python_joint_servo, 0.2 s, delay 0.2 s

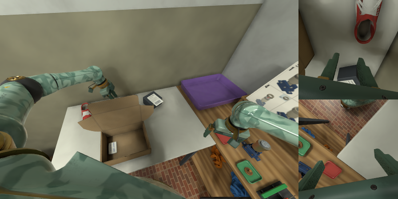R joints 69 48 -87 108 101 -98 91, 408 -220 198, 0 0 -100, 0 100 0, 110. L joints 66 59 -84 68 121 -72 -42, 496 420 167, 12 -28 -95, 90 43 -1, 40. Torso joints 485. Base. Camera 101 27 701, 64 23 -74, 33 -94 0
right.servo_j([1.204, 0.839, -1.513, 1.884, 1.761, -1.710, 1.583])
right.gripper.move(0.110)
left.servo_j([1.153, 1.032, -1.468, 1.190, 2.107, -1.252, -0.738])
left.gripper.move(0.040)
torso.move(0.485)
base.move(0.000, 0.000, 0.000)

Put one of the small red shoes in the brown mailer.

right.servo_j([1.203, 0.839, -1.513, 1.882, 1.761, -1.710, 1.581])
left.servo_j([0.978, 1.026, -1.435, 1.055, 2.186, -0.976, -0.875])
base.move(0.000, 0.000, -0.001)
